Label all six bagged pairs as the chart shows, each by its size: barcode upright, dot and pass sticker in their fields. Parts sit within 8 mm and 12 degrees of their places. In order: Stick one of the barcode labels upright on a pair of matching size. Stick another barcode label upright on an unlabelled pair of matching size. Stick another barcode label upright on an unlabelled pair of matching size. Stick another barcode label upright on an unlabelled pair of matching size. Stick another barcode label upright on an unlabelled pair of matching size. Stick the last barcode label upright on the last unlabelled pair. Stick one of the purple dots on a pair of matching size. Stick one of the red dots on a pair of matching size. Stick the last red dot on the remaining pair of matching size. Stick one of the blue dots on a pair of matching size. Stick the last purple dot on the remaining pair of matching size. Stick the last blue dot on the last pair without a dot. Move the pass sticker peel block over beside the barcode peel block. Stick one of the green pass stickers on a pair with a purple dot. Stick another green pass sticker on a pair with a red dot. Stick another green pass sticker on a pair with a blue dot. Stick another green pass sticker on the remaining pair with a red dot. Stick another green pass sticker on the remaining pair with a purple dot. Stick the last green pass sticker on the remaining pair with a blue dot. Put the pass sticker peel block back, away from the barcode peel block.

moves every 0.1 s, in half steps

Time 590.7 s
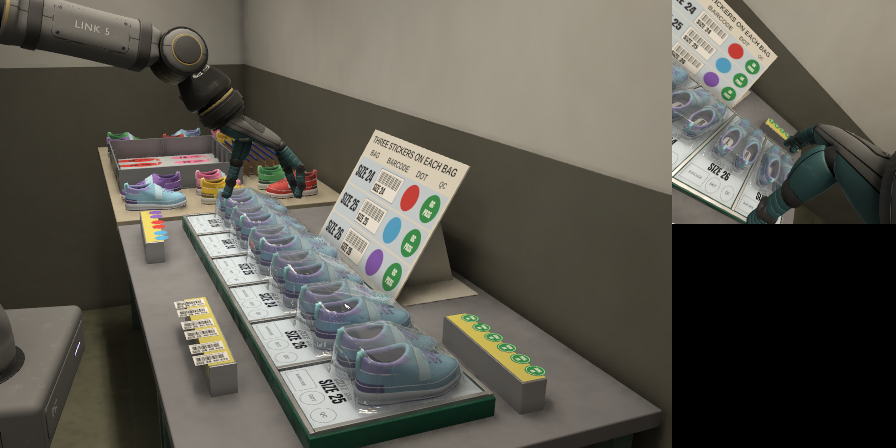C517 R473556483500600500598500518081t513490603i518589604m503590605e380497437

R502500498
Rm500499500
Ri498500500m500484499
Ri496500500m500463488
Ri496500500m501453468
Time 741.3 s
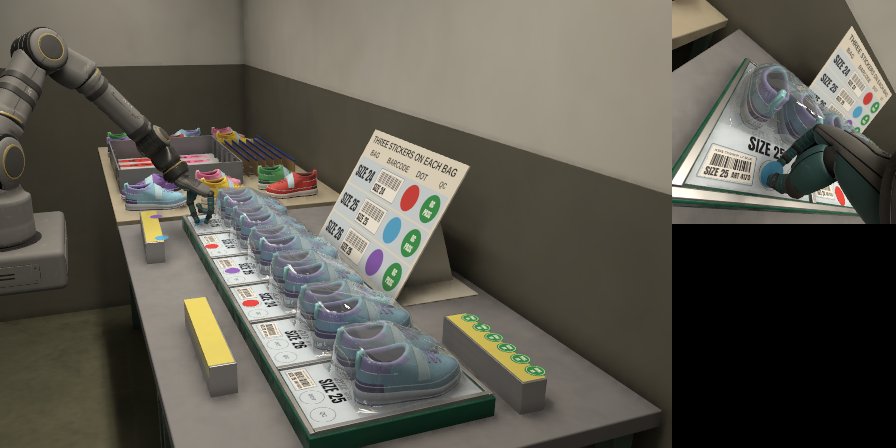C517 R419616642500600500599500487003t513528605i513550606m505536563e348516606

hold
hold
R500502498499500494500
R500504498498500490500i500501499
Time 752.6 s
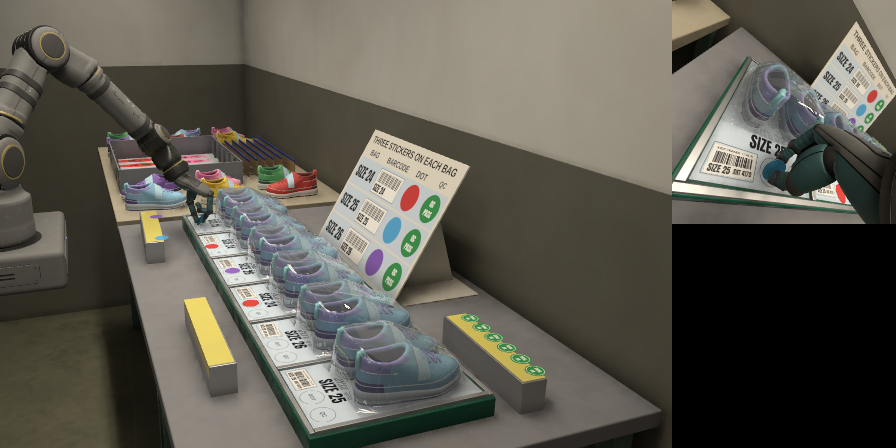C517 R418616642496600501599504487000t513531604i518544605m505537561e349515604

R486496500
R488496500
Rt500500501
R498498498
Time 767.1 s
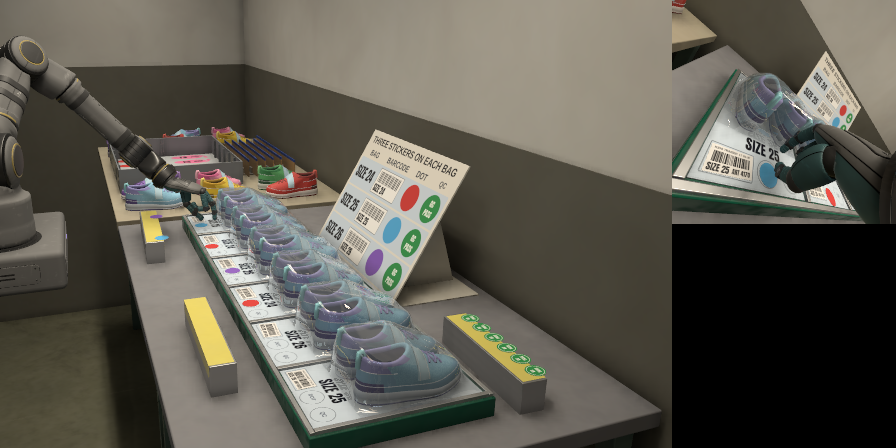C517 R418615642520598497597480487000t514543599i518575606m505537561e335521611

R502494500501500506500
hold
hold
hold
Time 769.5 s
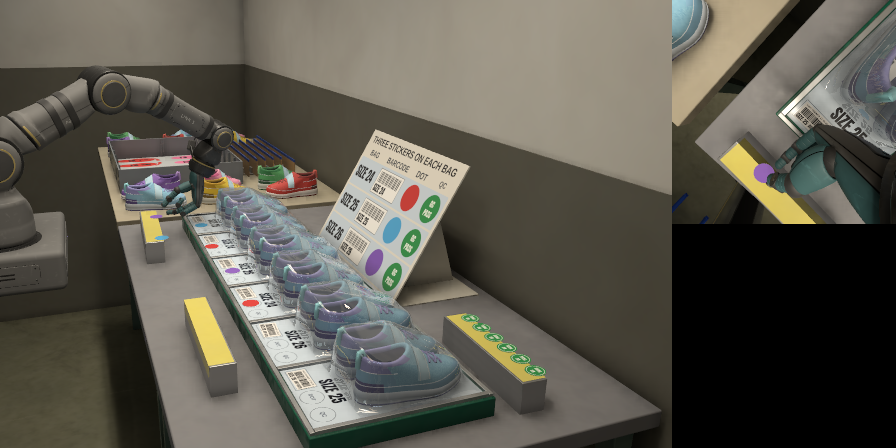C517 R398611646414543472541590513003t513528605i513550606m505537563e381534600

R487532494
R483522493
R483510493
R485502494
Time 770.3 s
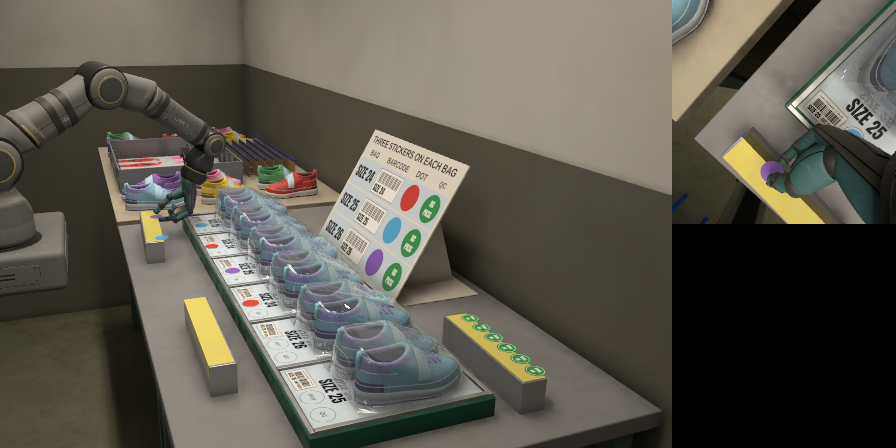C517 R394614645414543472541590513003t513528605i513550606m505537563e379532600

R501474496
R508470485501492496500
R515468469503484491500
R528468445504476487500
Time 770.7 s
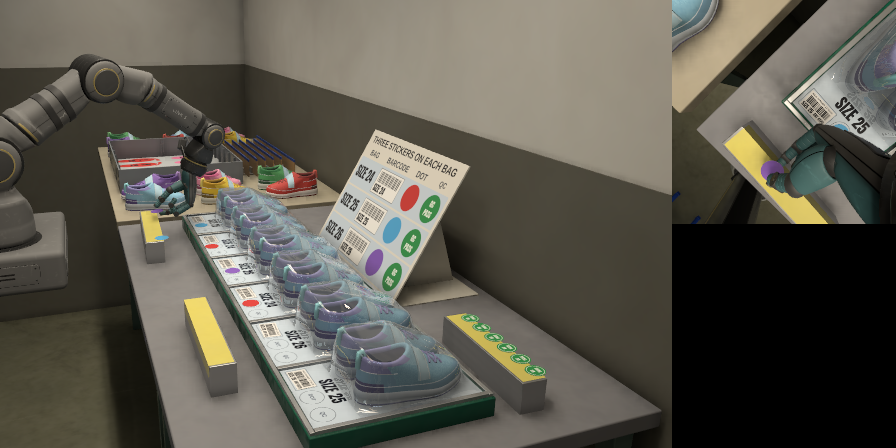C517 R395609641417546468543589517003t513528605i513550606m505537563e378528598

R536472423508472485500
R545476402509468482500
R552480386511464480500
R557484377511462480500
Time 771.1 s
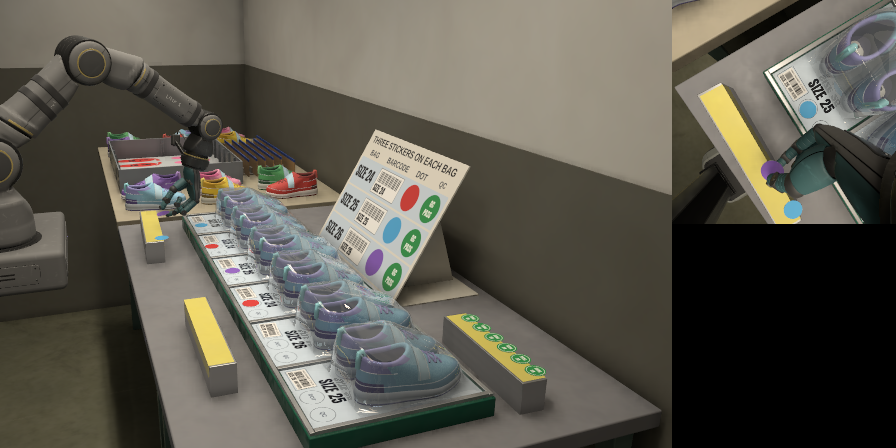C517 R404605624431557456548582531003t513528605i513550606m505537563e375519590

R559488375513460480500
R559492375515460481500
R556494373515460481500
R556494373517462483500
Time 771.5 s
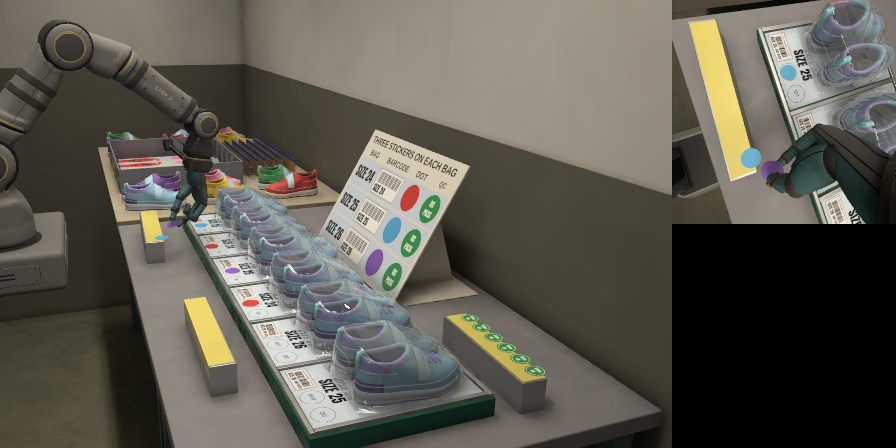C517 R414604601450569447547573550003t513528605i513550606m505537563e372511579

R556496371517462483500
R558498371518462485500
R558500371518462487500
R558502371520460489500
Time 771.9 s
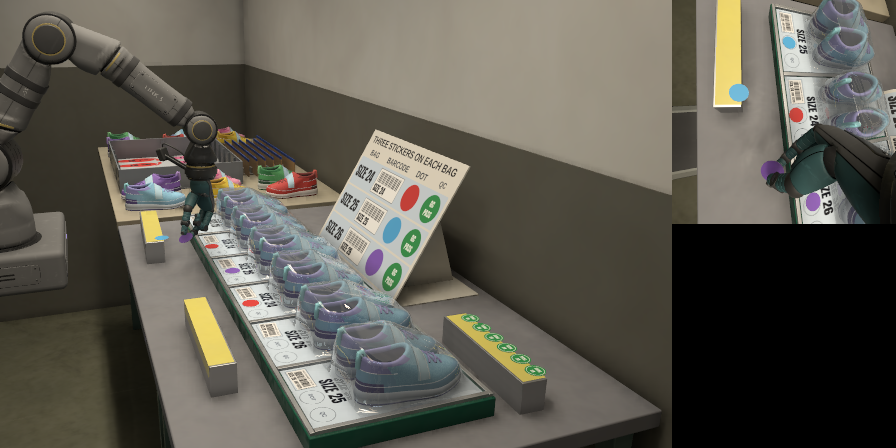C517 R425604579469579447539562568003t513528605i513550606m505537563e370507568

R556502371520460489500
R555504376523460490500
R550506384521462491500
R544508400521466493500
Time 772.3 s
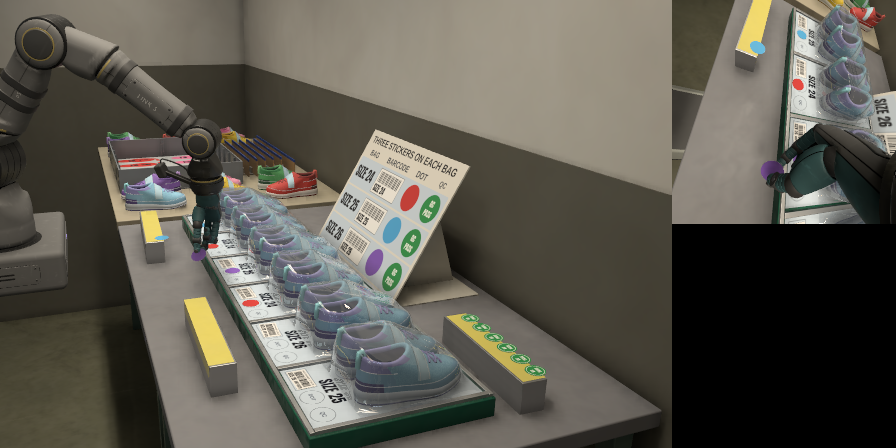C517 R435606557486587453525550583003t513528605i513550606m505537563e372508558

R537510417517470493500
R530510436513476496500
R521512454512480498500
R512508474
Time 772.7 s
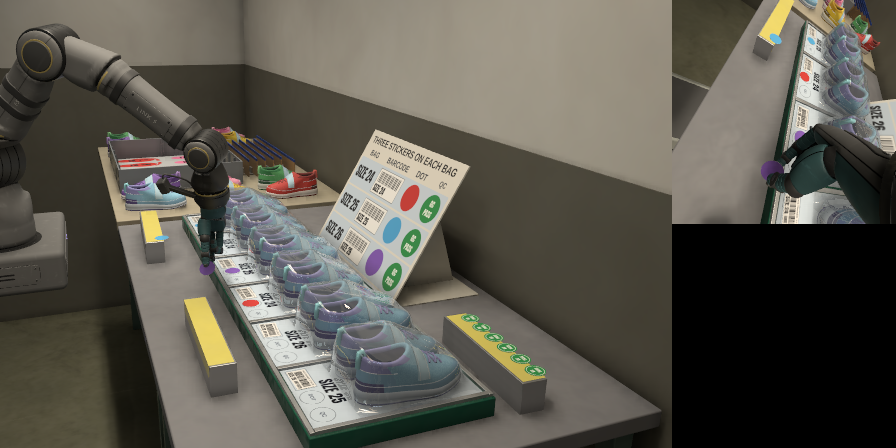C517 R440608546494591459513541590003t513528605i513550606m505537563e376513550

hold
R502500498500498498500
hold
hold
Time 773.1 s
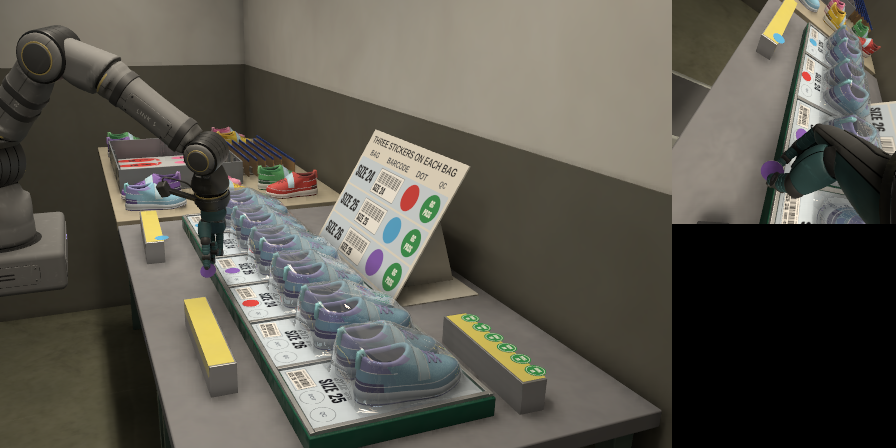C517 R441608546495591459512541591003t513528605i513550606m505537563e377513548

hold
B501497500
B503488500
B505475500
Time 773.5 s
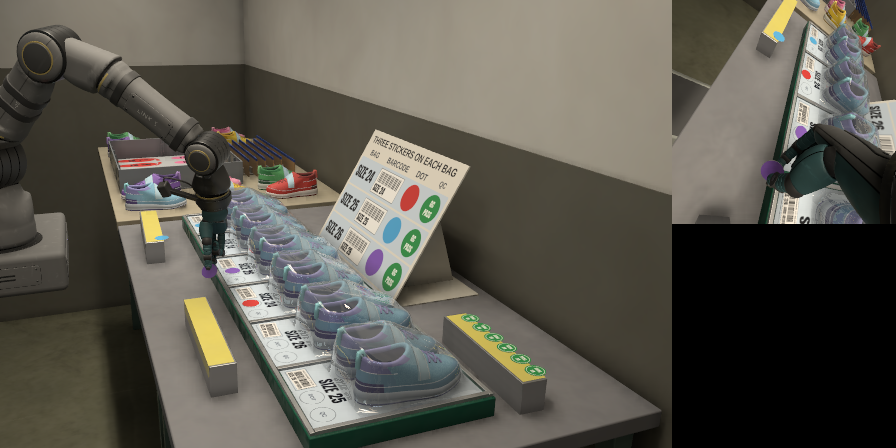C517 R442608543496591459512541590003t513528605i513550606m505537563e378513547

B507463500
B510453500
B512446501
B512441501
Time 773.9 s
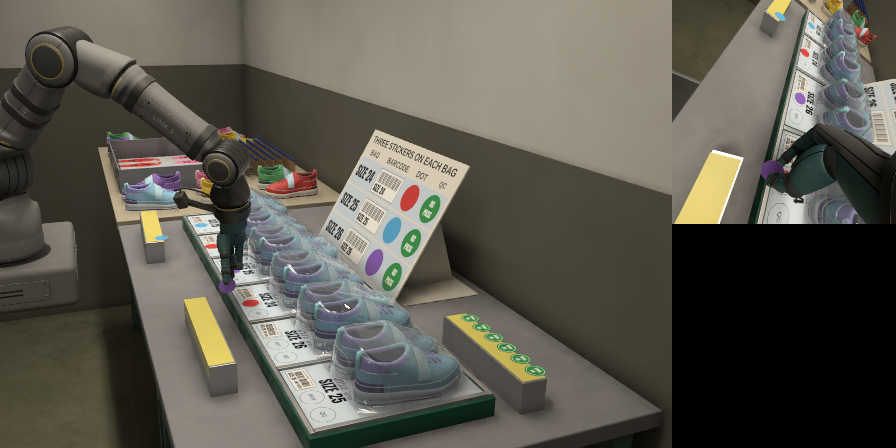C517 R454608525495591459512541590003t513528605i513550606m505537563e389513530

B513438500
B513437500
B513439501
B511445501
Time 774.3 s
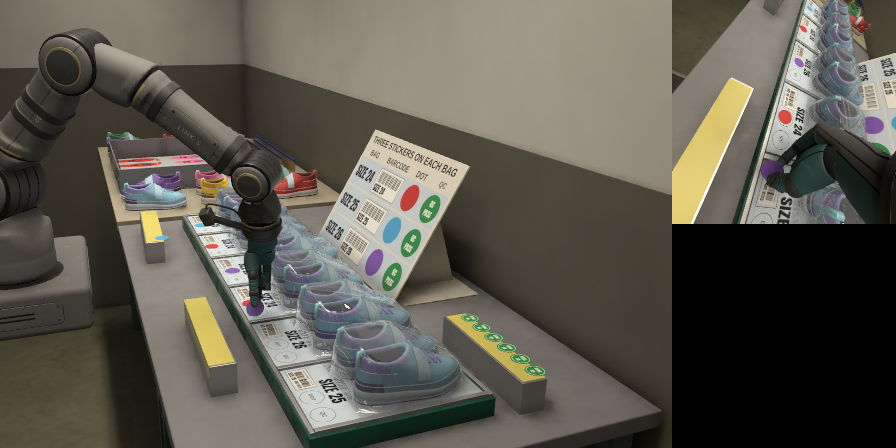C517 R469608502495591459512541591003t513528605i513550606m505537563e403513507

B510452500
B508462500
B506473500
B503485500
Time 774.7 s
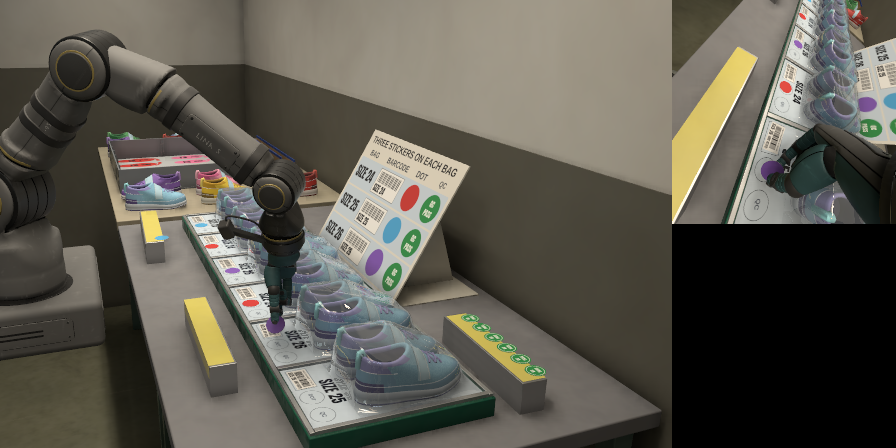C517 R477608489495591460512541591003t513528605i513550606m505537563e413513493

hold
hold
hold
hold
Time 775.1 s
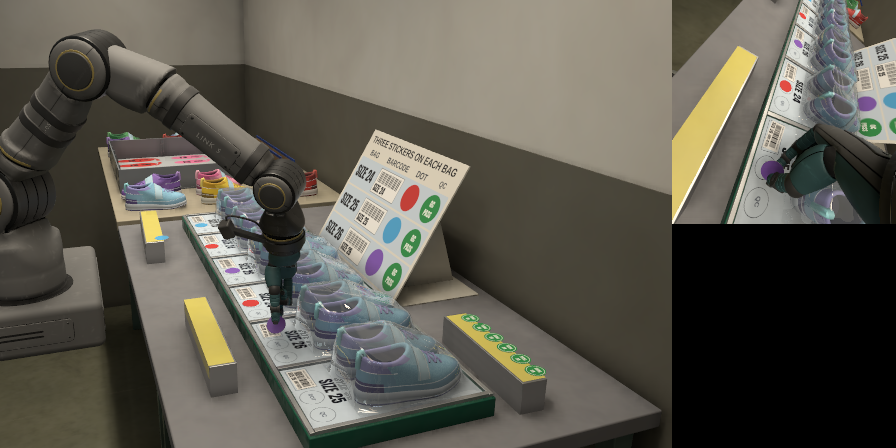C517 R477608489496591459512541591003t513528605i513550606m505537563e413513492

hold
hold
R500514498
R500528498502500502500
R499536496516500499500
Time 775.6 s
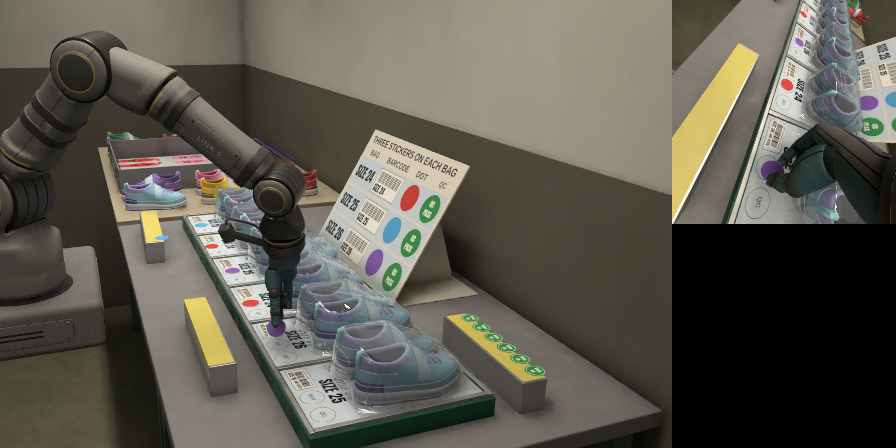C517 R477610489495591460511541591003t513528605i513550606m505537563e414514491

R501532496530500497500
R501524494540500496500
R501516494544500495500
R501510496541500493500
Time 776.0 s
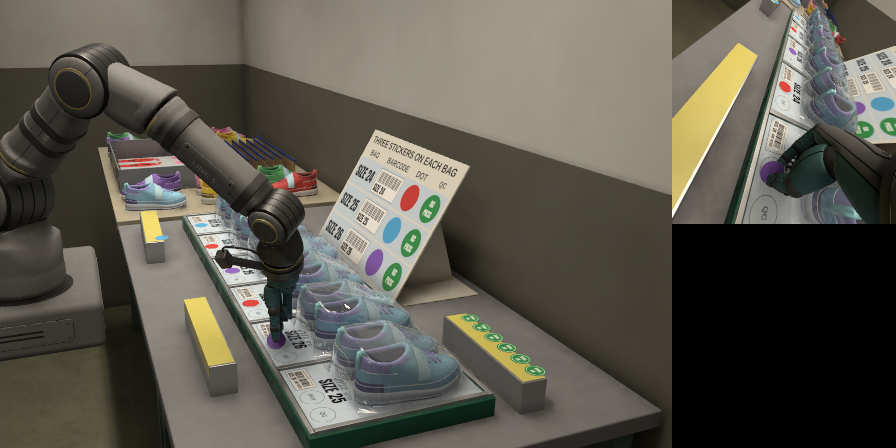C517 R477615489497598479512521597003t513528605i513550606m505537563e416518483

R499508496538500494500
R500504498524500496500
R500502498512500498500
hold
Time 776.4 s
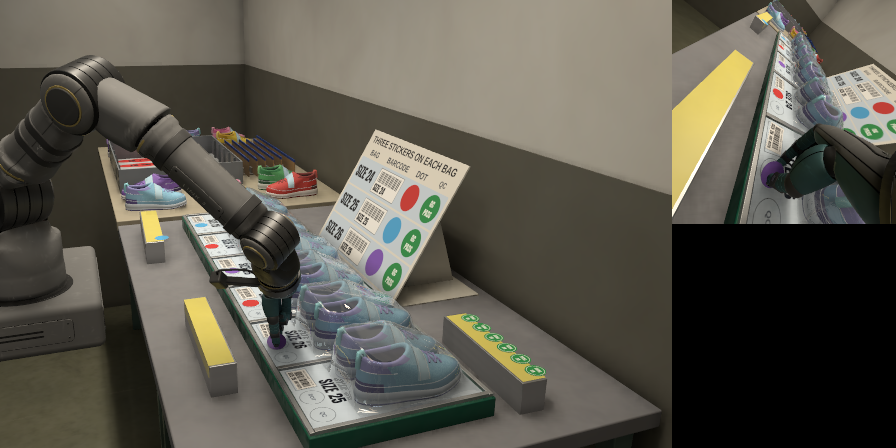C517 R477616489500600496512504599003t513528605i513550606m505537563e416522477

hold
hold
hold
hold
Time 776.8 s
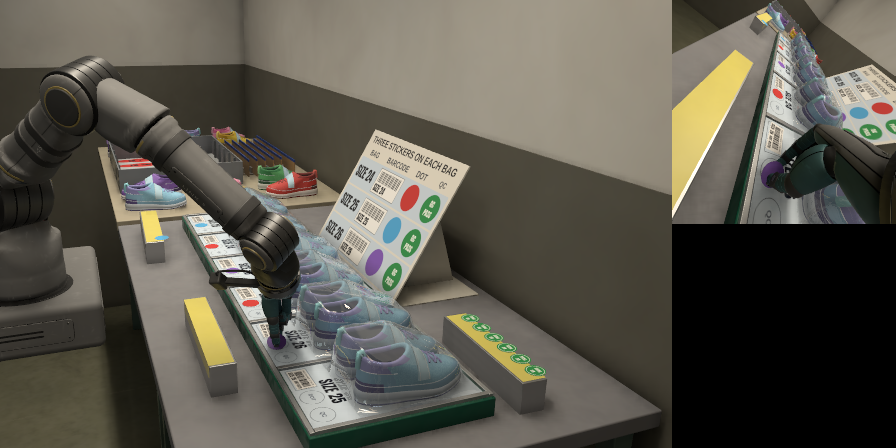C517 R477616489500600496512504599003t513528605i513550606m505537563e416522476

R500502502
Ri500500499
hold
Rt499501500
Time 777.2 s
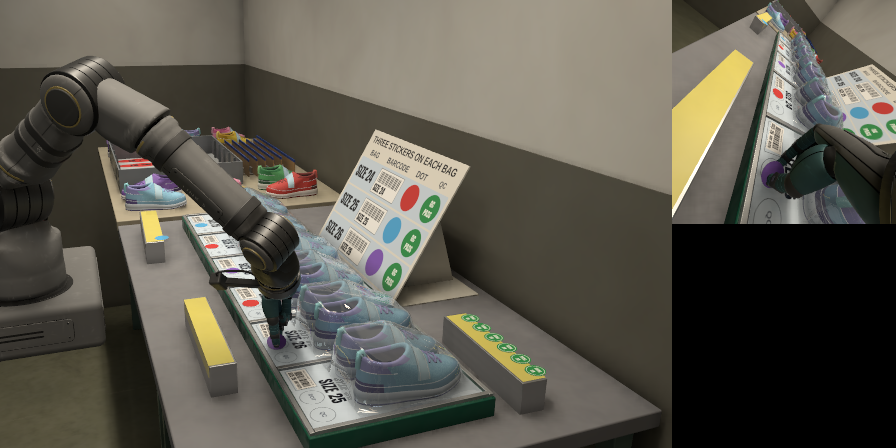C517 R477616489500600496512504599003t513528605i513550605m505537563e416522476

Rt499501499
hold
hold
R500502502504500499500t500504499i500499500m500500499
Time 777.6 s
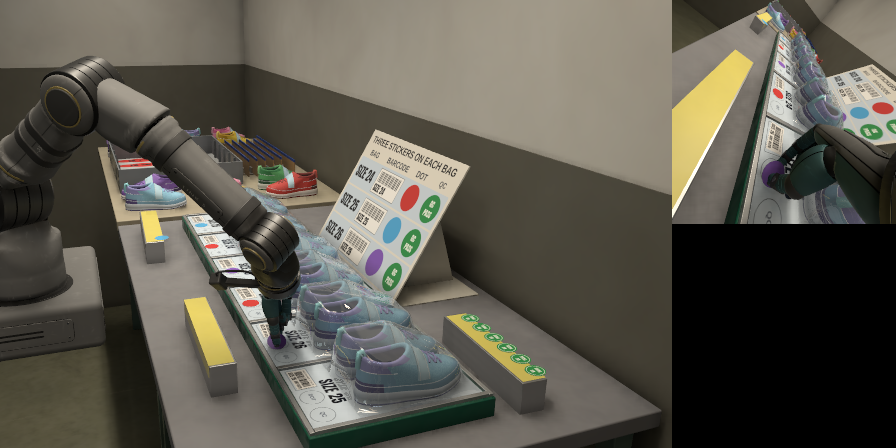C517 R477617489500600496512504599003t512528604i513550605m505537563e416522476

R501502504508500499500t501509498i501494498m500500498
R501504504512500498500t502515495i502487495m500500497
R503506504514500498500t501510497i501492497
R502508502512500498500t501505499i500499500m500500497
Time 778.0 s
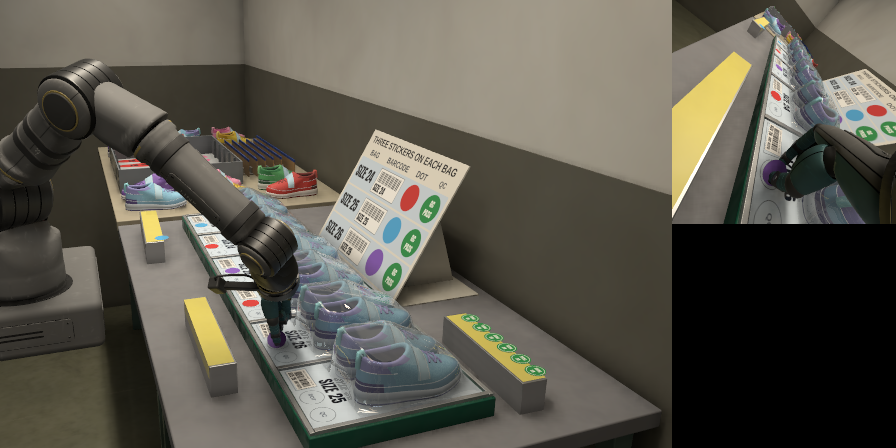C517 R477616490501600502512498599000t513533603i514545603m505537560e416523475

hold
Ri500499500m500500497
Rt500502499
Rt500502500
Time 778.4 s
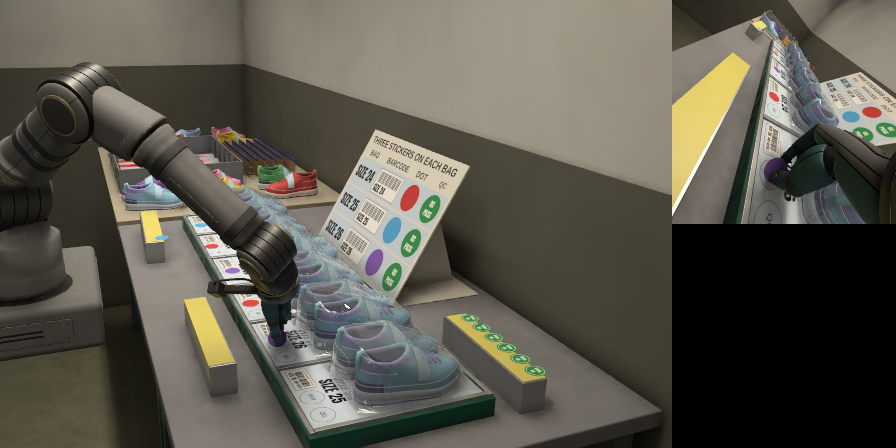C517 R477617489501600505512495599000t513533603i514548604m505537557e416524474

R500506502i500498499
R500502502m500500499
R500496498t500501500i500499500
R498494488t500499500i500501500
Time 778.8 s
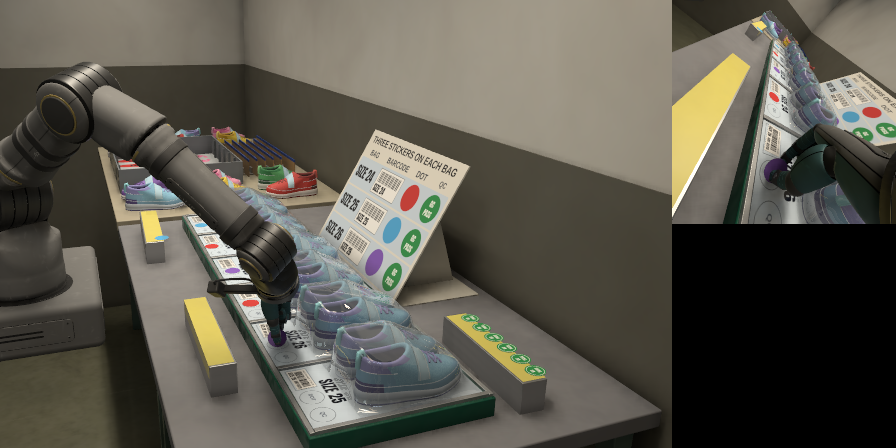C517 R477616489501600505512495599000t513533604i514548604m505537556e415524474

R499494480t500498500m500500501
R499496482t500499500
R498498490500500502500m500500502
Ri499501501
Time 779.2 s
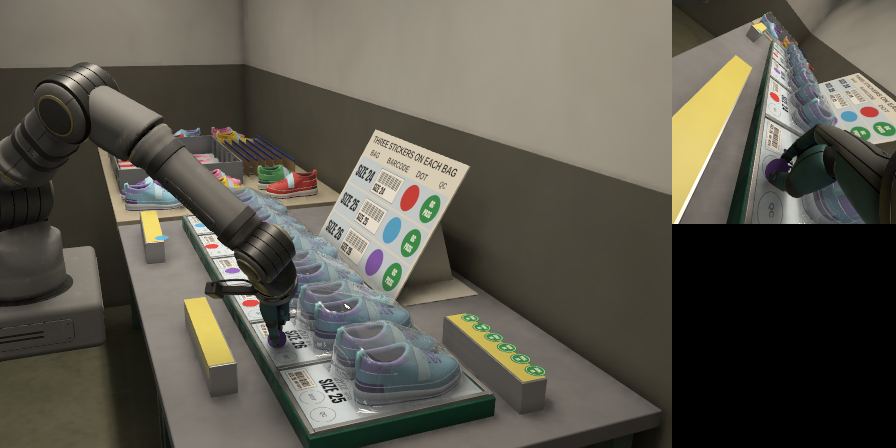C517 R477616487501600505512495599000t513531604i514549604m505537557e415524473

Rm500500502
Ri500501501
Rt500497501m500500502
Rm500500502
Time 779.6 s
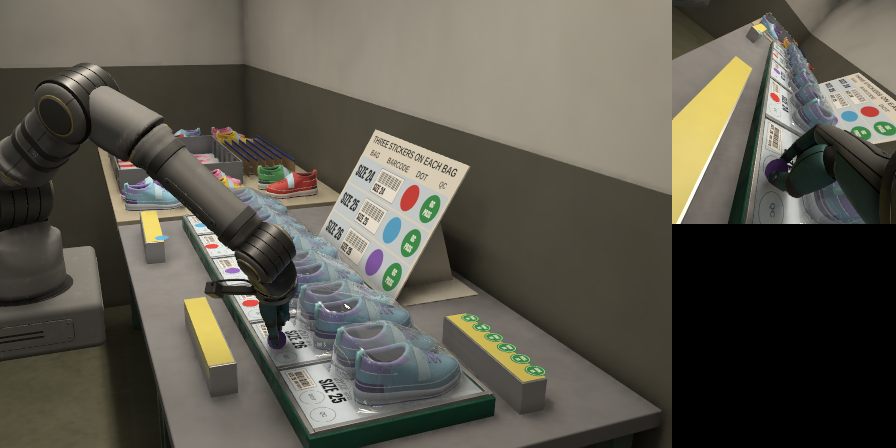C517 R477616487500600505512495599000t513531604i513550605m505537559e415524473

R502498500m500500502
Rm500500502
hold
R502500500i499500500
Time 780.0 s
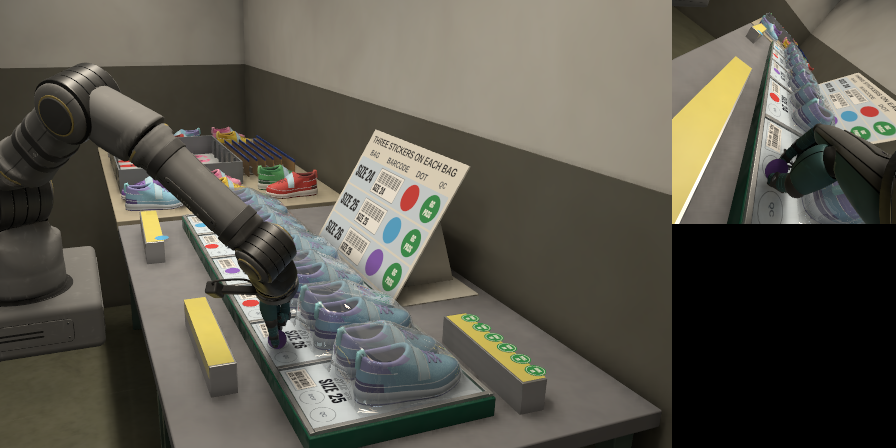C517 R477615487500600505512495599002t512529604i513550605m505537562e415524473

hold
hold
hold
Ri500501500
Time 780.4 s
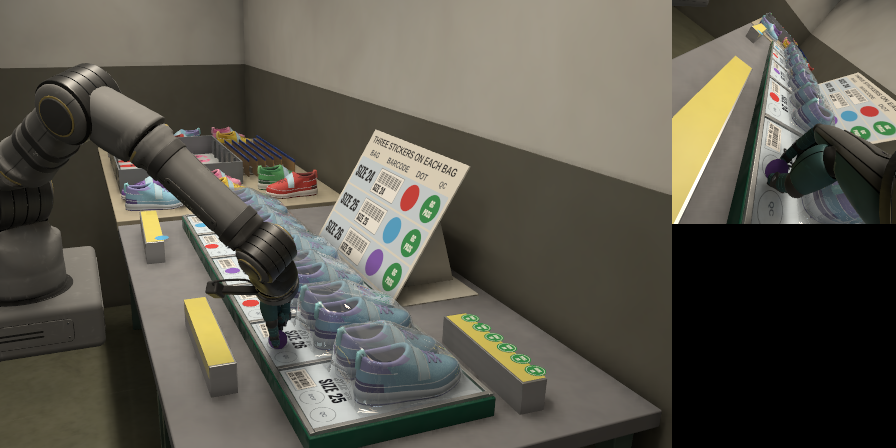C517 R477615486500600505512495599002t512529604i513551605m505537562e415524473

hold
hold
hold
hold
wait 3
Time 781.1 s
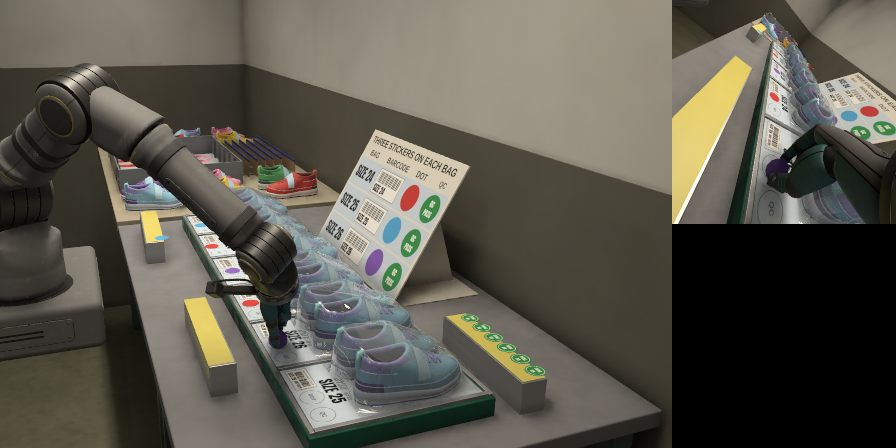C517 R477615486500600505512495599003t512529604i513551605m505537562e415524473

hold
hold
hold
hold
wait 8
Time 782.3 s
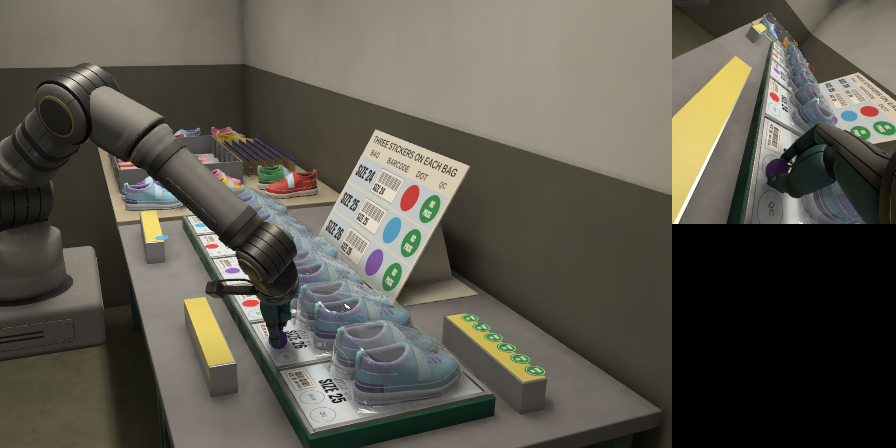C517 R477615486500600505512495599003t512529604i513551605m505537562e415524473

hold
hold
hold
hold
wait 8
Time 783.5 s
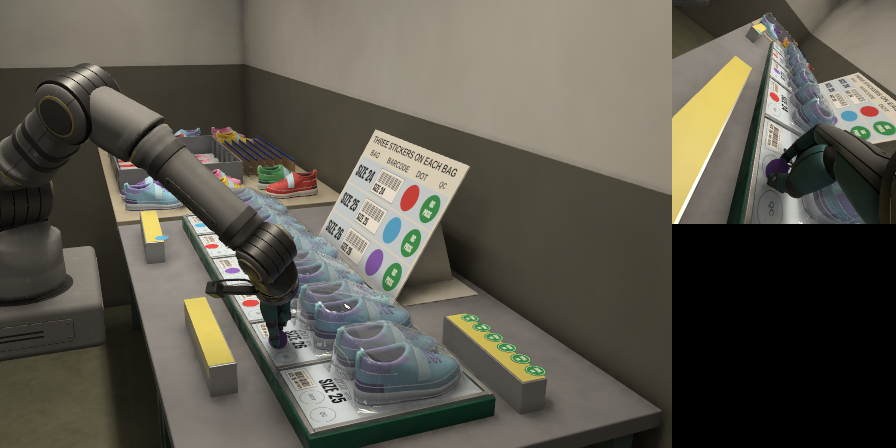C517 R477615486500600505512495599003t512529604i513551605m505537562e415524473

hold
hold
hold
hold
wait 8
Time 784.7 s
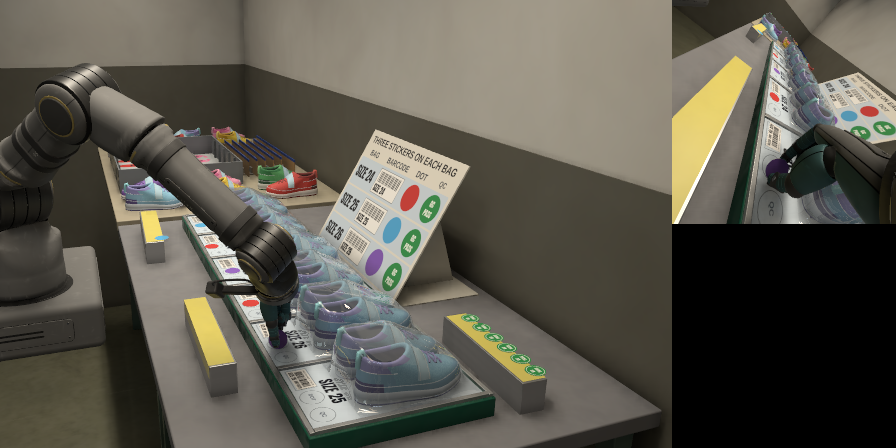C517 R477615486500600505512495599003t512529604i513551605m505537562e415524473

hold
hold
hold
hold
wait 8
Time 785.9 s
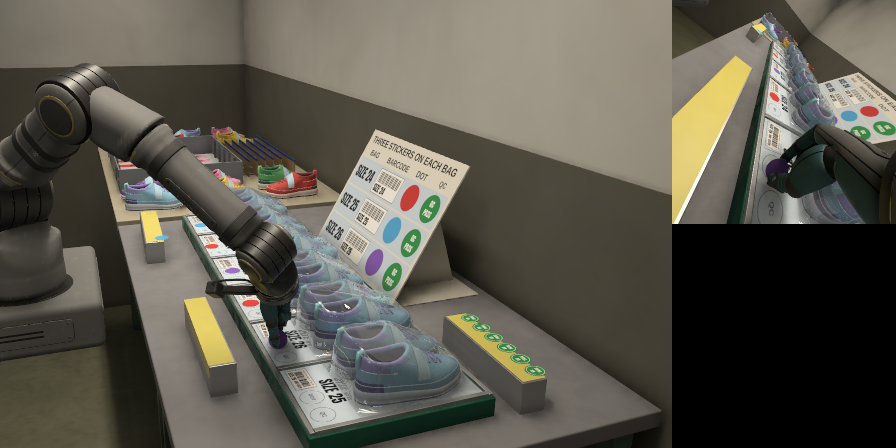C517 R477615486500600505512495599003t512529604i513551605m505537562e415524473

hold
Ri499508500
R500500502500500498500i499509500
Ri499508499
Ri499509499
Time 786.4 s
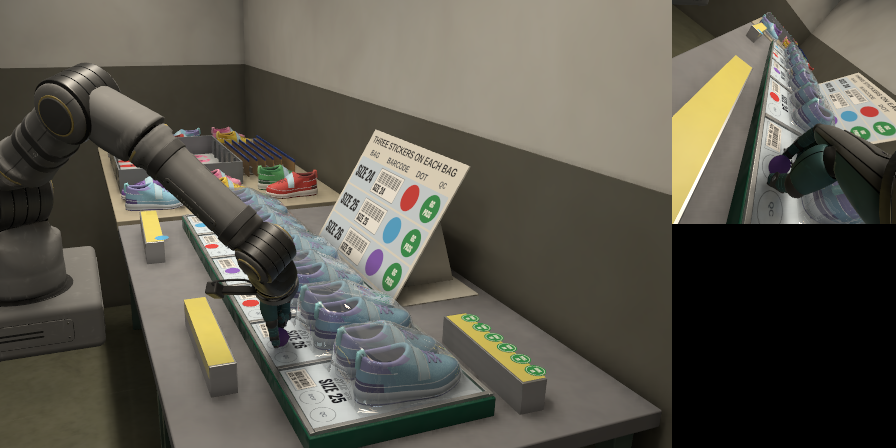C517 R477615487501600505512495599007t513529604i512559605m505537562e415524473

Ri498512499
Ri498516499
Ri498514499
Ri499506501
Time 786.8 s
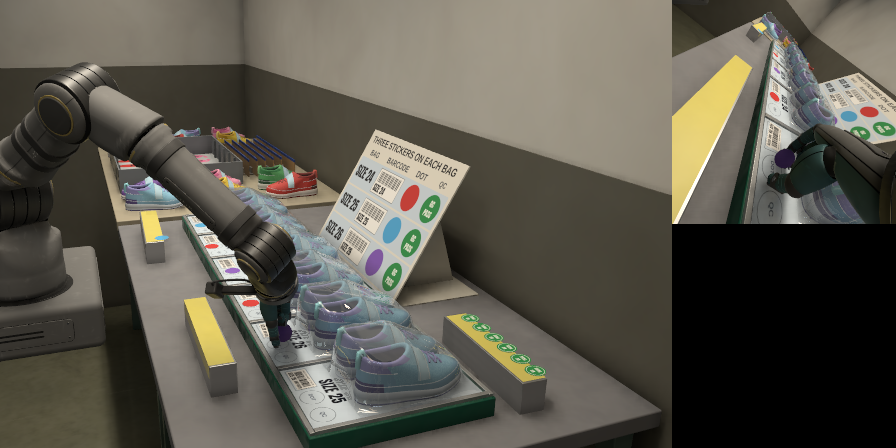C517 R477615487501600505512495599015t513528604i510576604m505537562e415524473

Ri500494502
Ri501491502
Ri501491501
hold
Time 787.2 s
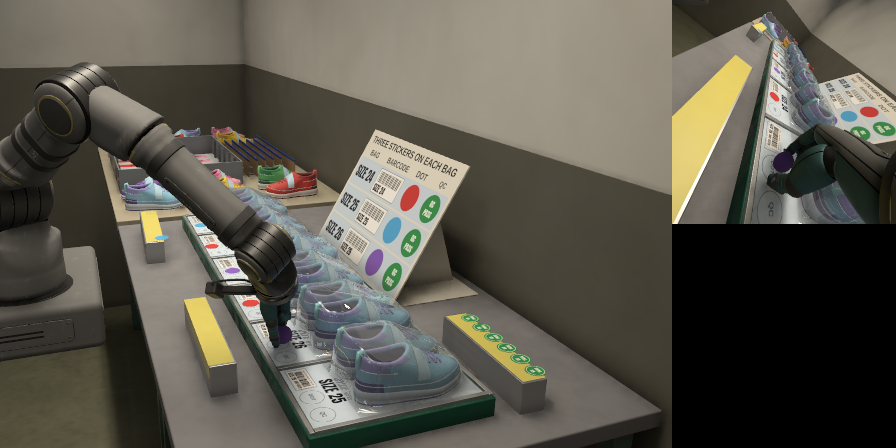C517 R477615487501600505512495599012t513528605i511570606m505537562e415524473

hold
Rt502511498
Rt505526489
hold
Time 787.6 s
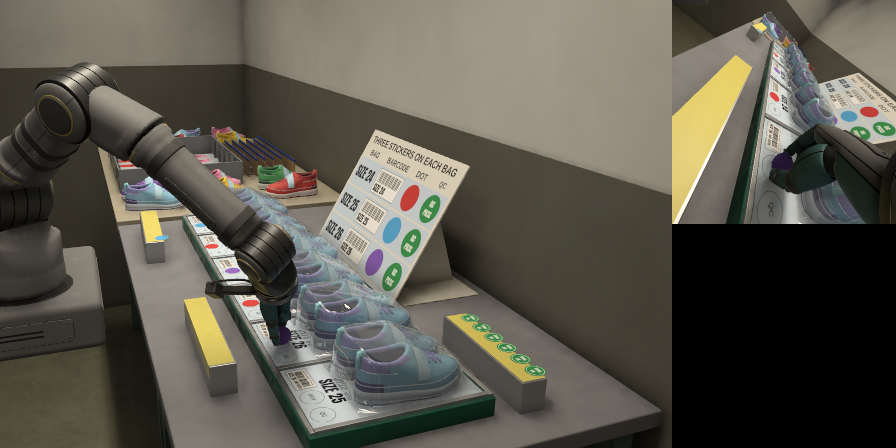C517 R477615487501600505512495599001t515539602i511568606m505537562e415524473

hold
hold
hold
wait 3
R500496498
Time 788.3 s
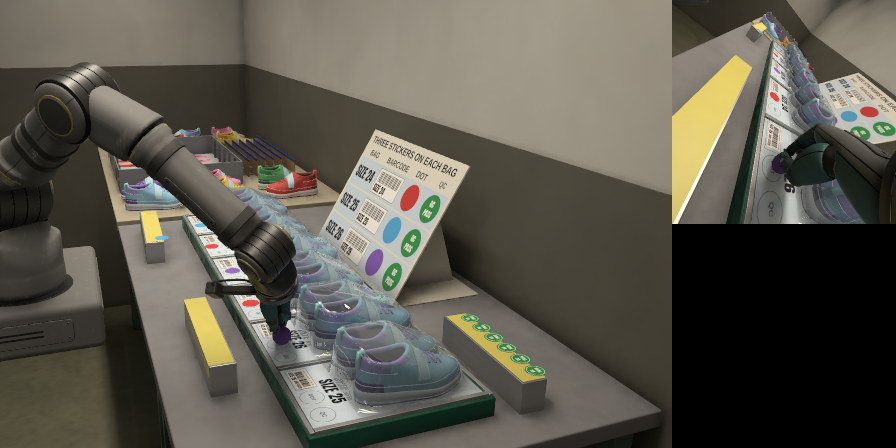C517 R477615487501600505512495599000t518554594i511568606m505537562e415524473

R497494492500500502500
R491494483
R490498473
R490502473
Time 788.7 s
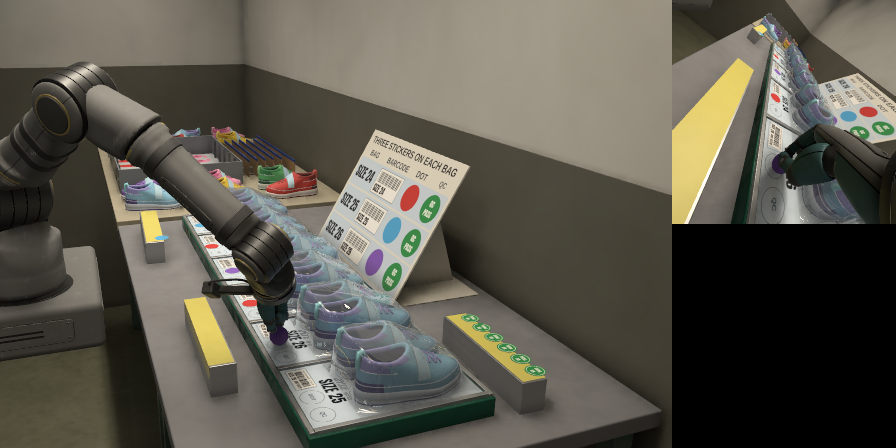C517 R476615484501600505512495599000t518554594i511568606m505537562e414524472

R493506481
hold
R499502496
hold
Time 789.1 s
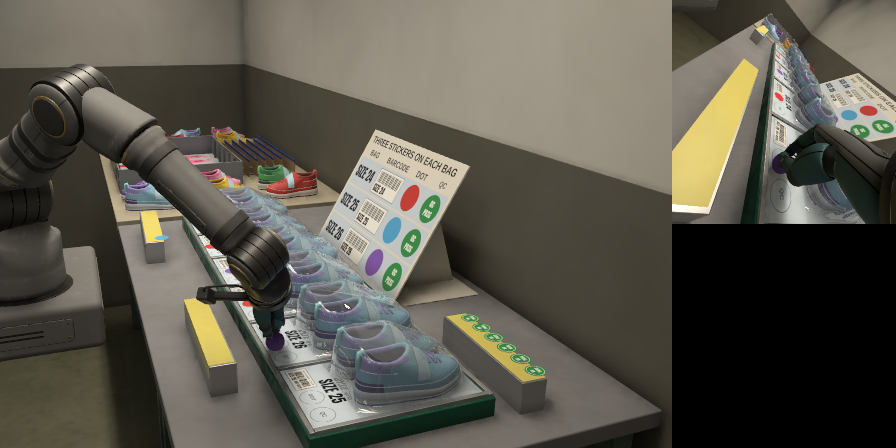C517 R475615482500600505512495599000t518554594i511568606m505537562e414524471

hold
hold
Ri500502501
hold
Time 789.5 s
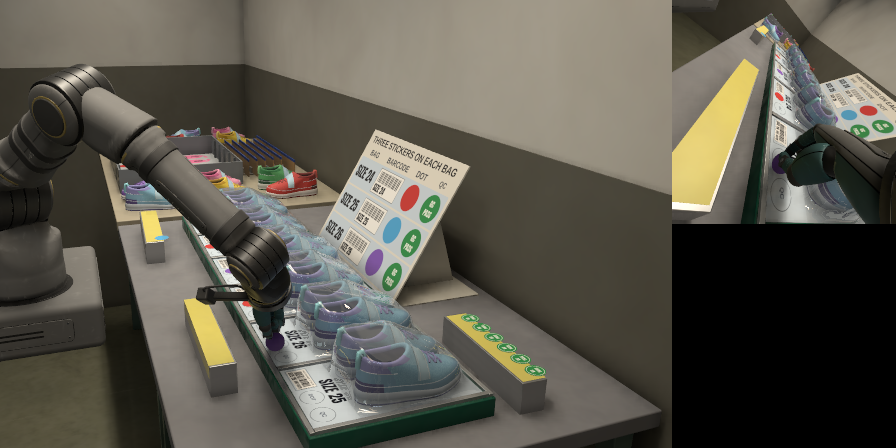C517 R475615481500600505512495599000t518554594i511569607m505537562e414524471

Ri499503501
Ri499506500
Ri499510499
Ri498515496
